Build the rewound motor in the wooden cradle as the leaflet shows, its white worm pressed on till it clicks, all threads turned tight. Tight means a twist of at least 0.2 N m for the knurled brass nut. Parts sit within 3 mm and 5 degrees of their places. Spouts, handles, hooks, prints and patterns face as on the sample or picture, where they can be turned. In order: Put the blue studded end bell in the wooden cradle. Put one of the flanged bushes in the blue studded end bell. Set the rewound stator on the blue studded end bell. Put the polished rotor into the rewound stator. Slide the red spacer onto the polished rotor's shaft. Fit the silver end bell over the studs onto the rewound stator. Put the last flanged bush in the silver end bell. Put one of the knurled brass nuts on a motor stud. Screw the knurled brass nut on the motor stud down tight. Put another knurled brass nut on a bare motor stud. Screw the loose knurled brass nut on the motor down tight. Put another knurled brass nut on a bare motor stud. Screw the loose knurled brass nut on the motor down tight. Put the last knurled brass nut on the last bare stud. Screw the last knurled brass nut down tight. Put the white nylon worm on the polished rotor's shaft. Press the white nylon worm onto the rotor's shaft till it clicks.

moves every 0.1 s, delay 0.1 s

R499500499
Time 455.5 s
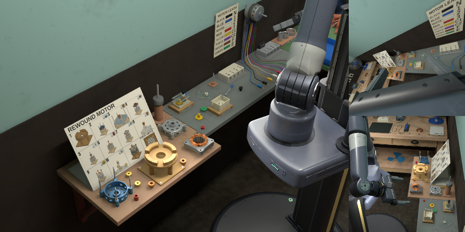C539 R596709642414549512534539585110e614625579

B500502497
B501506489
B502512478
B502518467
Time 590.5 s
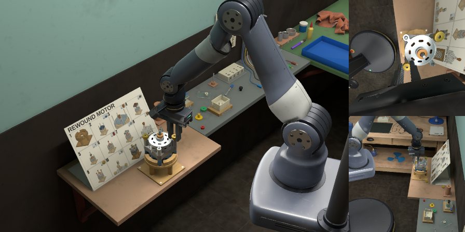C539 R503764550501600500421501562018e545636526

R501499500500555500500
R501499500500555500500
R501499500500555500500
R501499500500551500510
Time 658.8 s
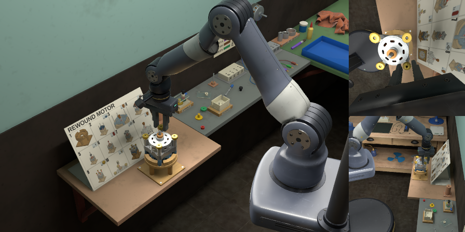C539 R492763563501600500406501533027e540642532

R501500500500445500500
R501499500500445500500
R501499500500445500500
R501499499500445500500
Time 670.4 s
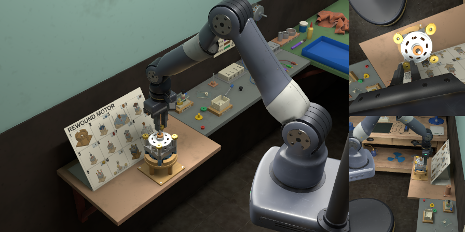C539 R492763563500600500415500448019e540642532

R502500499499555500500
R502500499500554500500
R501500499500555500500
R501500499500555500500
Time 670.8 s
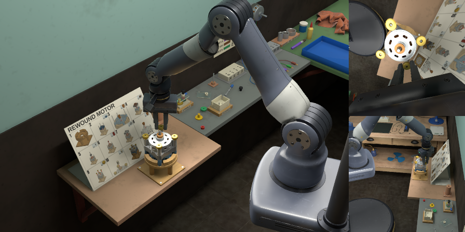C539 R492763563501600501404501528019e540643532

R501500499500555500500
R501500499500555500500
R501500499500555501500
R501500499500556501500
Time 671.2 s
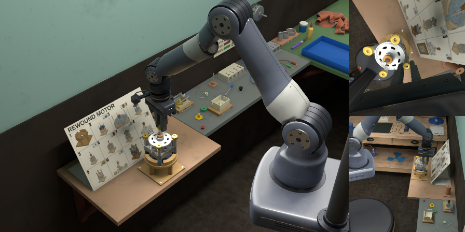C539 R492763563502600500457501590019e540643532

R501500500500555500500
R501500500500552500510
R501500500500531501508
R500499500500511501500
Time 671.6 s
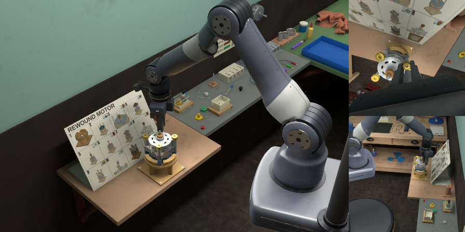C539 R492763563502600499532500595027e540643532

R500499500500502500500
hold
hold
hold
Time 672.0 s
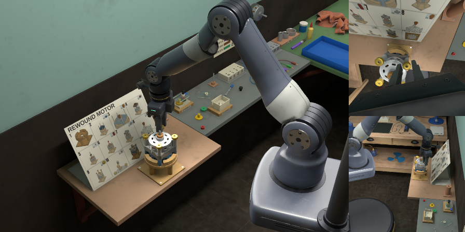C539 R492763563501600499536500593027e540643532

R501499500500477500500
R501499500500453500500
R500499500500445500500
R500499500500445500500
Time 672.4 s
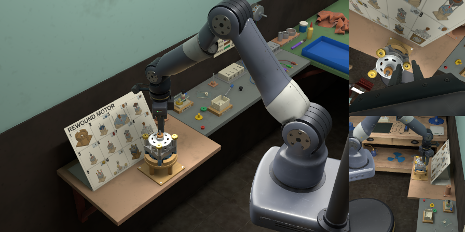C539 R492763563502600500481501598027e540643532

R501499500500445500500
R501499500500444501500
R501500500500445501500
R501500500500446500500
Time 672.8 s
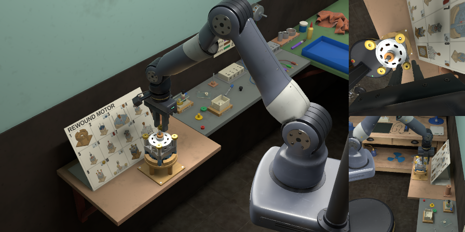C539 R492763563501600500414500552027e540643532

R501499499500445500500
R501499499500445500500
R501500500500446500500
R501500500500445500500
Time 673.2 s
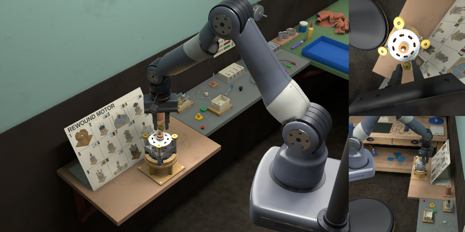C539 R492763563500600500404500472027e540642532

R501499500500444500500
R501499500500444500500
R500499500500445500500
R500500500500445500500
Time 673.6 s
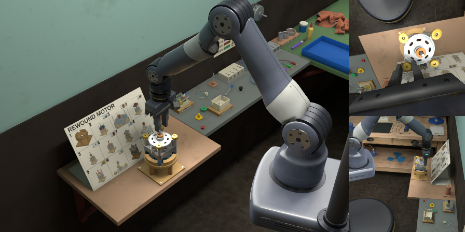C539 R492763563500600499457500410027e540643532

R501500499500445500500
R501499499500446500500
R501499500501445500500
R501499500501444500500
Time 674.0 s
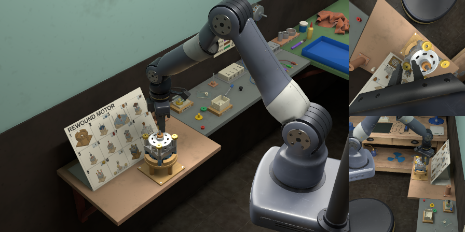C539 R492763563501600499539499408027e540643532

R501499500500445500500
R501499500500445500500
R501500500500445500500
R500500500500445500500
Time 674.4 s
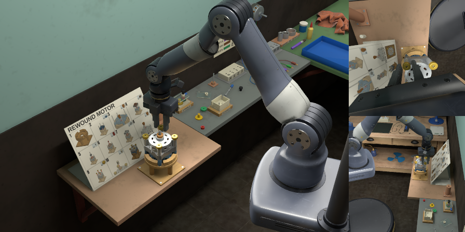C539 R492763563501600499594499467027e540643532

R500500500500445500500
R501499500500445500500
R501499500500445500500
R501499500500450500500
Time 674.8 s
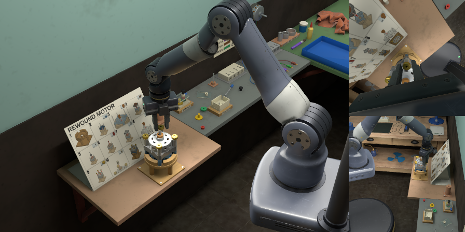C539 R492763563502600499588499548027e540643532

R501499499500468500500
hold
R501500500500498501500
R501500500500500501482
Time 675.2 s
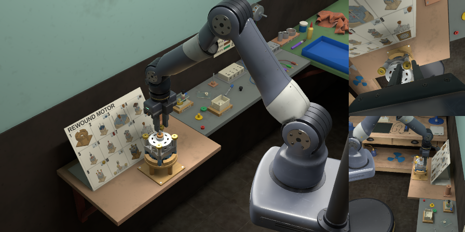C539 R492763563501600500570499571027e540643532

hold
R500499500
hold
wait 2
R501499500500523500500
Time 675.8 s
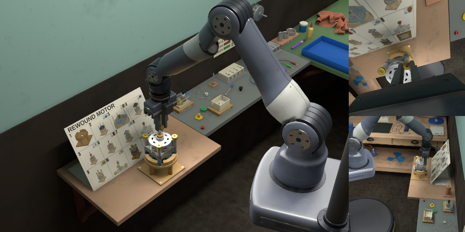C539 R492763563501600500571500571019e540643532

R501499500499546500500
R501499500499554500500
R501499500500555500500
R501499500500555500500
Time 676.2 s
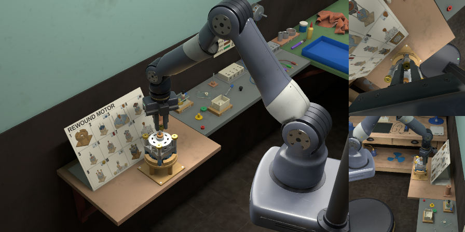C539 R492763563501600499599499512019e540643532

R501499501499554500500
R501499501499555500500
R502499501500555500500
R502499500500555500500
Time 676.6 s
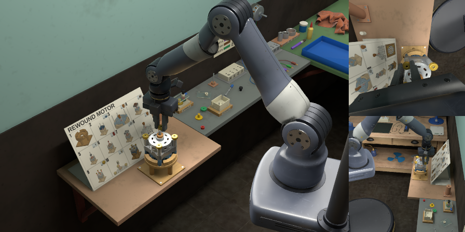C539 R491763563500600499576499435019e540643532

R502499500500555500500
R502499500500555500500
R502499500500555500500
R502499500500556500500
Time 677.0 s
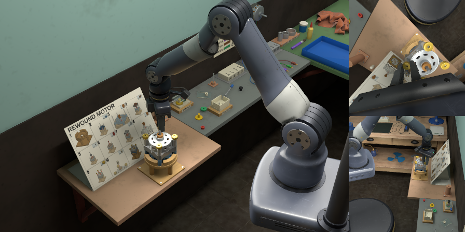C539 R491763563500600500502500400019e540643532

R502499500500554500500
R502499500500554500500
R502499499500555500500
R502499499500555500500
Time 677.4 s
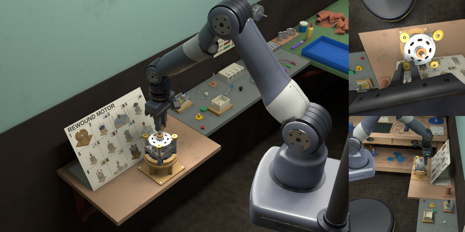C539 R491763563501600500428501431019e540643532

R502499499500555500500
R502499499500555500500
R502499499500554501500
R501499499500555501500
